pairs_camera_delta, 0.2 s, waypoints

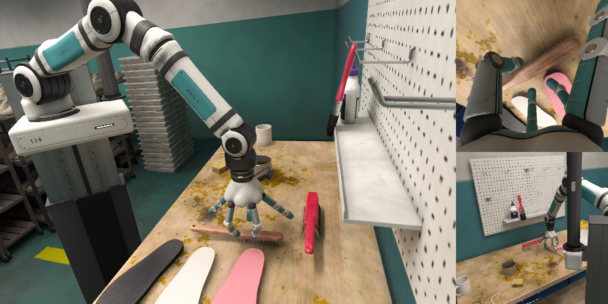R 53 200 773, 10 91 39, -24 40 -88, 58, tips 0 -36 146, 113 -37 129, 22 30 146, -22 30 146, -113 -37 129. Camera 550, -10 -91 -39

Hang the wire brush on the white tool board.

position x=+1 y=+10 z=+4 rotation rx=+0.1 ry=+0.0 rz=-0.1 grip=-11 thumb thumb_x=+0 thumb_y=+7 thumb_z=-2 index index_x=-2 index_y=+1 index_z=+2 middle middle_x=-5 middle_y=-6 middle_z=-1 ring ring_x=+4 ring_y=-6 ring_z=-2 little little_x=+2 little_y=+1 little_z=+2
